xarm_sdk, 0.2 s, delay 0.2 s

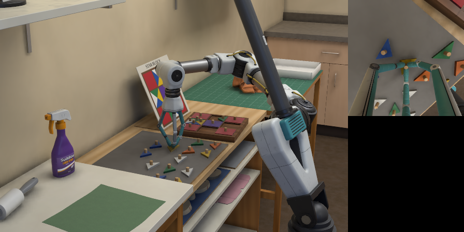R 609 -50 789, 0 0 -100, -97 -22 0, 7, tips 0 -10 198, 8 5 198, -9 5 198. Base. Camera -509 1644 1590, 52 -79 -32, -84 -55 0
arm.set_servo_cartesian([609.2, -49.9, 788.9, 179.9, -0.1, -77.0])
arm.set_gripper_position(33)
arm.move_thumb(0.0, -9.7, 197.7)
arm.move_index(7.9, 5.2, 197.9)
arm.move_middle(-8.5, 5.5, 198.0)
base.move(0.0, 0.0, 0.0)

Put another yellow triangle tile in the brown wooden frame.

arm.set_servo_cartesian([609.7, -59.8, 822.6, 179.9, -0.1, -77.0])
arm.set_gripper_position(0)
arm.move_thumb(0.0, 0.0, 194.3)
arm.move_index(-5.1, -2.9, 192.1)
arm.move_middle(4.5, -2.3, 192.5)
base.move(0.0, -0.1, 0.0)
